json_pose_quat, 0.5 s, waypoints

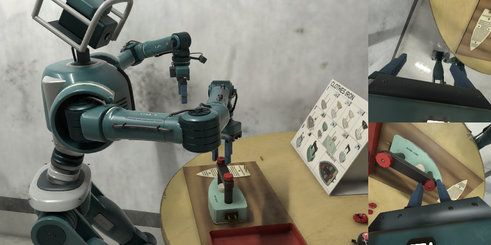R 414 -106 926, 0 0 -100, -72 69 0, 34. L 341 297 1009, 0 1 -100, 0 -100 -1, 110. Base. Camera 203 -1235 1467, 9 93 -35, 99 -10 -4
{"right": {"position": [0.414, -0.106, 0.926], "rotation": [0.001, 0.391, -0.920, 0.001], "gripper": 0.034}, "left": {"position": [0.341, 0.297, 1.009], "rotation": [0.003, -1.000, 0.000, 0.001], "gripper": 0.110}, "base": [0.000, 0.000, 0.000]}

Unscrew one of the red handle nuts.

{"right": {"position": [0.414, -0.107, 0.926], "rotation": [0.002, 0.132, -0.991, -0.002], "gripper": 0.033}, "left": {"position": [0.340, 0.297, 1.008]}}
